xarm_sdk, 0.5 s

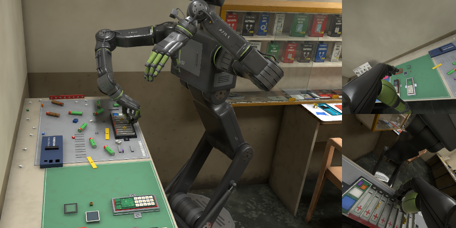R 329 -89 34, -2 3 -100, -93 37 3, 0, tips 16 40 124, 25 53 125, 8 54 125, -10 43 56, -22 42 51. L 446 312 411, 0 0 -100, -100 0 0, 96, tips 15 12 123, 21 -106 124, 4 -106 125, -13 -107 122, -28 -104 102. Base. Camera 1130 1315 840, -53 -73 -43, -83 56 7
right.set_servo_cartesian([329.3, -89.0, 33.8, 178.4, 1.0, -111.5])
right.set_gripper_position(0)
right.move_thumb(15.7, 40.1, 124.2)
right.move_index(25.0, 53.0, 125.3)
right.move_middle(7.5, 53.5, 124.9)
right.move_ring(-10.1, 43.3, 55.7)
right.move_little(-22.0, 41.8, 51.1)
left.set_servo_cartesian([446.4, 311.5, 411.2, 179.9, -0.1, -90.0])
left.set_gripper_position(850)
left.move_thumb(15.1, 12.0, 123.1)
left.move_index(21.1, -105.7, 124.2)
left.move_middle(4.0, -106.2, 125.3)
left.move_ring(-12.5, -106.9, 121.5)
left.move_little(-28.1, -104.4, 102.2)
base.move(0.0, 0.0, 0.0)

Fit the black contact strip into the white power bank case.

right.set_servo_cartesian([329.3, -89.0, 34.0, 178.4, 1.0, -111.4])
right.set_gripper_position(70)
right.move_thumb(15.7, 35.0, 124.5)
right.move_index(24.9, 57.5, 125.5)
right.move_middle(7.7, 57.8, 125.2)
right.move_ring(-10.2, 43.6, 55.5)
right.move_little(-21.6, 41.8, 51.2)
left.set_servo_cartesian([446.4, 311.4, 411.2, 179.9, -0.2, -90.0])
base.move(0.1, 0.0, 0.0)
